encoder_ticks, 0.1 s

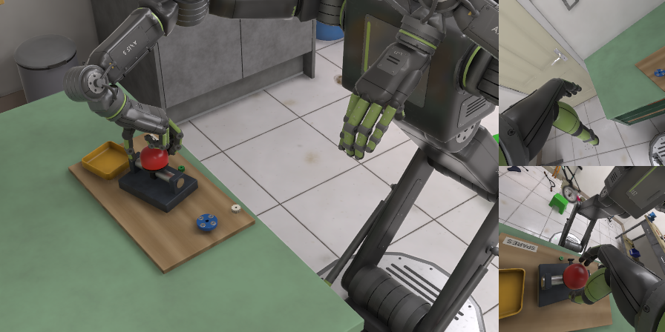R joints 100 32 -117 52 -47 108 40, 500 -280 935, 1 0 -100, -93 37 -1, 65, tips 15 6 124, 24 87 125, 6 87 125, -10 40 66, -21 39 59. L joints 125 54 -76 122 95 -101 68, 379 189 1184, 0 0 -100, -100 0 0, 96, tips 15 12 123, 21 -106 124, 4 -106 125, -13 -107 122, -28 -104 102. Torso joints 381. Base. Camera 1082 761 1847, -48 -60 -63, -76 65 -3
3190,2408,721,2645,1516,3273,2505,65,15,6,124,24,87,125,6,87,125,-10,40,66,-21,39,59,3468,2660,1179,3432,3129,903,2823,96,15,12,123,21,-106,124,4,-106,125,-13,-107,122,-28,-104,102,381,0,0,2048

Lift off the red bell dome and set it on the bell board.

3201,2504,736,2722,1593,3132,2775,65,15,7,124,24,87,125,6,88,125,-10,40,66,-22,39,59,3468,2660,1179,3432,3129,903,2823,96,15,12,123,21,-106,124,4,-106,125,-13,-107,122,-28,-104,102,381,0,0,2048
